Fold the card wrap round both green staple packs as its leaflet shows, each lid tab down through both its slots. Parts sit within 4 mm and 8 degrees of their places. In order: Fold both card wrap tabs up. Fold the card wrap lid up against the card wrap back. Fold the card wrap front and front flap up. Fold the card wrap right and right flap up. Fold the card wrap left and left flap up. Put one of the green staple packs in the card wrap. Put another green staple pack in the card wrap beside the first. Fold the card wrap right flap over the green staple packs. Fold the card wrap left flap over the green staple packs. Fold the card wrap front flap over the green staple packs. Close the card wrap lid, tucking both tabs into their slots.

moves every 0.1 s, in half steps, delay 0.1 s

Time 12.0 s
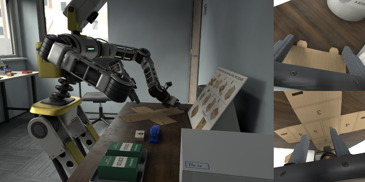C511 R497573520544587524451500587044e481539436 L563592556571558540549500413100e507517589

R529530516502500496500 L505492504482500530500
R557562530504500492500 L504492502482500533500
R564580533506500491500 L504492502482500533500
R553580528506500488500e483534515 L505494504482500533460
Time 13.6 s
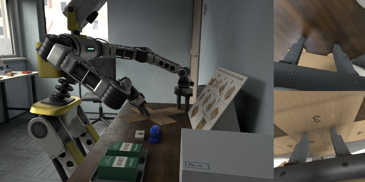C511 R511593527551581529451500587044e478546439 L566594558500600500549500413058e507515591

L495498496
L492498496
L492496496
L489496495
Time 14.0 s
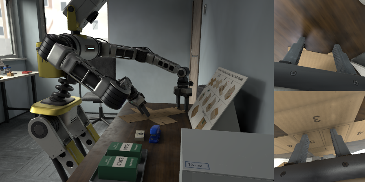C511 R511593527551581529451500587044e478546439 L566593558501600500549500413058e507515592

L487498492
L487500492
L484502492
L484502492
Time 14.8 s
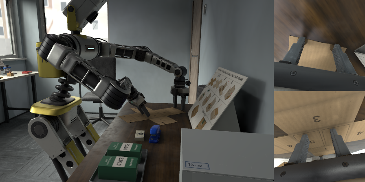C511 R511593527551581529451500587044e478546439 L560593555500600500549500413058e506514595

hold
hold
hold
hold
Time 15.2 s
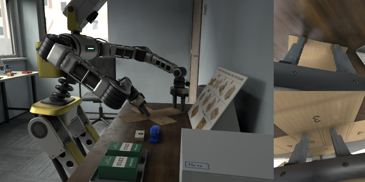C511 R511593527551581529451500587044e478546439 L560593555500600500549500413058e506514595

hold
hold
hold
hold
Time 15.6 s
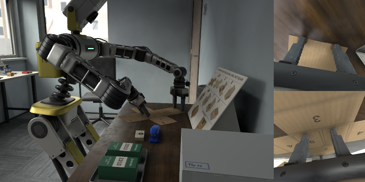C511 R511593527551581529451500587044e478546439 L560593555500600500549500413058e506514595

hold
L504492502
L508480504
L512476506
L513478508500496500460
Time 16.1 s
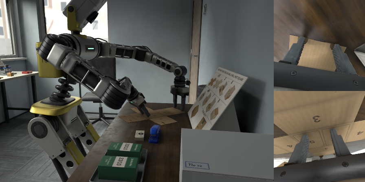C511 R511593527551581529451500587044e478546439 L561591555500600500549500413058e506513596

L509488506500480500460
L507498502500462500460
L504502502500442500482e504492495
L504502502500426500500
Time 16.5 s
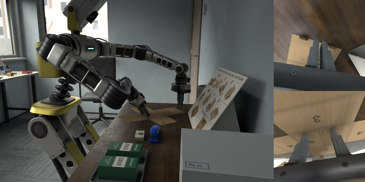C511 R511593527551581529451500587044e478546439 L563588556500600500561500421002e506512595

L504502502500420500500
L504504502500418500500
L506502501500418500500
L504502502500418500500
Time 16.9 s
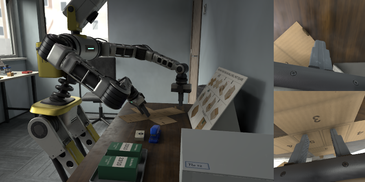C511 R511593527551581529451500587044e478546439 L563588557500600500595500468000e506512595

L504502502500418500500e502496496
L504502502498422501500
L506502501498436501500
L501504502500454500500
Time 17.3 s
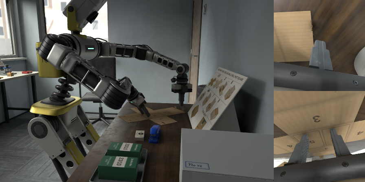C511 R511593527551581529451500587044e478546439 L564588557500600500596500529000e506511594

L500502500500476500500
L501500502
hold
L502502499500500500500
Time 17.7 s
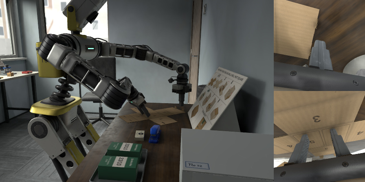C511 R511593527551581529451500587044e478546439 L564589557500600500587500549000e506512594

hold
hold
L501514502500502500500
L500528500500504500500
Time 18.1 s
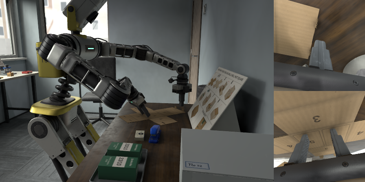C511 R511593527551581529451500587044e478546439 L565589557500600500587500549000e506513594

L499530498
L497524500
L493512498e502496499
L488502494500500503500e501492502
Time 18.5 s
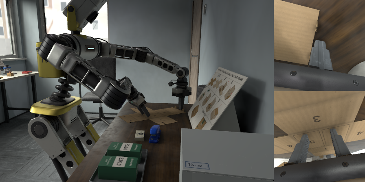C511 R511593527551581529451500587044e478546439 L564594557500600500588500548000e506515593

L491498494496500508500
L496490498490500517500
L495480496484500522500
L494472495480500520500
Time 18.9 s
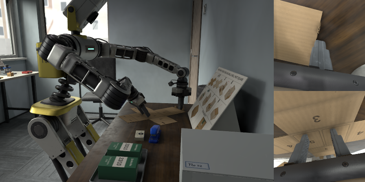C511 R511593527551581529451500587044e478546439 L563593557494600496588507548000e507515592

L491466494479498518500
L488460494477498516500
L484458492481498514500
L482458489485498511500
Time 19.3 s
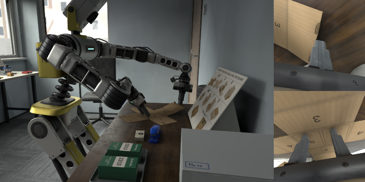C511 R511593527551581529451500587044e478546439 L562586556482596481585525546000e507515592

L479460488491500509500
L479466488495500506500
L496500498497500502500
L516538508502500499500
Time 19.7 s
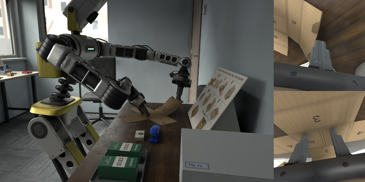C511 R511593527551581529451500587044e478546439 L558577554477594474583533545000e506512596

L523558511508502497500e509520464
L519558509512502493500e506516468
L518544507519502486500e504506485
L515532507526504481500e502496496
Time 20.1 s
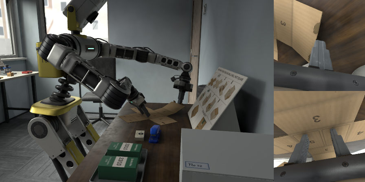C511 R511593527551581529451500587044e478546439 L562587556479596479584528546000e507516590

L512526506525502480500e501492504
L508526504519500479500
L505518504511500487500
L503506500
